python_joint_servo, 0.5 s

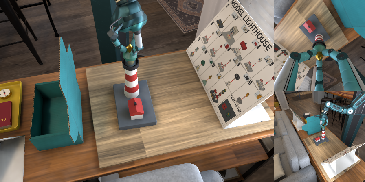R joints 87 31 83 28 -85 138, 157 -501 277, -1 0 -100, -77 64 1, 21, tips 0 -19 153, 17 10 153, -16 10 153. Torso joints 836. Base. Camera 343 -1026 792, -18 57 -80, 96 29 -1
arm.servo_j([1.517, 0.532, 1.457, 0.482, -1.486, 2.407])
arm.gripper.move(0.021)
arm.move_thumb(0.000, -0.019, 0.153)
arm.move_index(0.017, 0.010, 0.153)
arm.move_middle(-0.016, 0.010, 0.153)
torso.move(0.836)
base.move(0.000, 0.000, 0.000)

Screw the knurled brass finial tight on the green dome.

arm.servo_j([1.552, 0.770, 1.004, 0.712, -1.941, 1.451])
arm.gripper.move(0.024)
arm.move_thumb(0.000, -0.020, 0.153)
arm.move_index(0.018, 0.011, 0.152)
arm.move_middle(-0.018, 0.010, 0.153)
